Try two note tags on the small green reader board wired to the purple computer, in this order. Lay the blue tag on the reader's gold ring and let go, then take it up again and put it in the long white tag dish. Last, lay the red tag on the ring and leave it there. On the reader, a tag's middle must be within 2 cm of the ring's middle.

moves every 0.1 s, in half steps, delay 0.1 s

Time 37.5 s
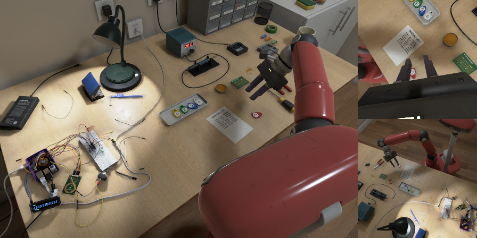C551 R573656402447584488477500597032e581615326

R589524471500484496500
R550532477499490497500
R513534487
R494524494501498498500
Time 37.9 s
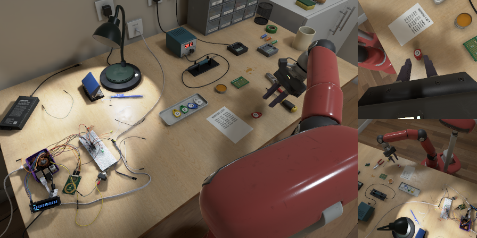C551 R585663398450585484470500595032e583615326

R497510498
hold
R501500498
hold
hold
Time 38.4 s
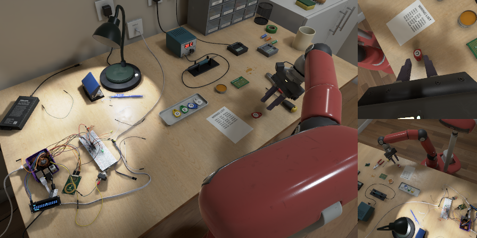C551 R584664398450585484469500595032e583614326

R488514493499500502511
R476528490
R468540487500498500500
R472540488500498500500
R482536491
